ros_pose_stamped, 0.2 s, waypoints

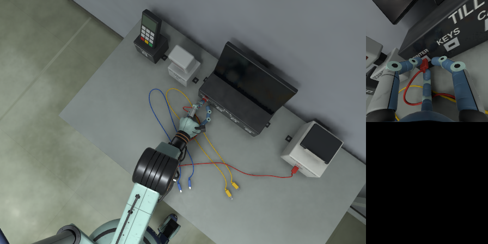R 625 128 46, 97 10 -22, -16 -41 -90, 24, tips 0 -20 147, 17 10 147, -18 10 147. Base. Camera 378 12 1199, 12 12 -99, 61 -79 -2
pose: {position: {x: 0.6246, y: 0.1276, z: 0.0458}, orientation: {x: -0.673, y: 0.398, z: -0.501, w: 0.373}}
gripper: {position: 0.0243}
thumb: {thumb_x: 0.0000, thumb_y: -0.0204, thumb_z: 0.1468}
index: {index_x: 0.0169, index_y: 0.0096, index_z: 0.1466}
middle: {middle_x: -0.0179, middle_y: 0.0101, middle_z: 0.1471}
base: {forward: 0.0000, left: 0.0000, turn_left: 0.000}

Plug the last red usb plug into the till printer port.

pose: {position: {x: 0.6072, y: 0.1252, z: 0.0530}, orientation: {x: -0.696, y: 0.414, z: -0.468, w: 0.353}}
gripper: {position: 0.0286}
thumb: {thumb_x: 0.0000, thumb_y: -0.0208, thumb_z: 0.1468}
index: {index_x: 0.0189, index_y: 0.0107, index_z: 0.1468}
middle: {middle_x: -0.0203, middle_y: 0.0116, middle_z: 0.1470}
base: {forward: 0.0000, left: -0.0003, turn_left: 0.000}
